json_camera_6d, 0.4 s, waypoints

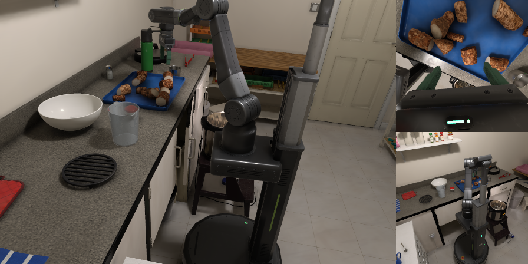R -175 -389 1579, -9 87 48, -39 -48 79, 94. Base. Camera 1640, 6 -86 -50
{"arm": {"position": [-0.175, -0.389, 1.579], "rotation": [-0.916, 0.116, -0.384, -0.390, -0.478, 0.787], "gripper": 0.094}, "base": [0.000, 0.000, 0.000]}

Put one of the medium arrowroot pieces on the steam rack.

{"arm": {"position": [-0.177, -0.331, 1.649], "rotation": [-0.851, 0.219, -0.478, -0.522, -0.453, 0.722], "gripper": 0.094}, "base": [0.000, 0.000, 0.000]}
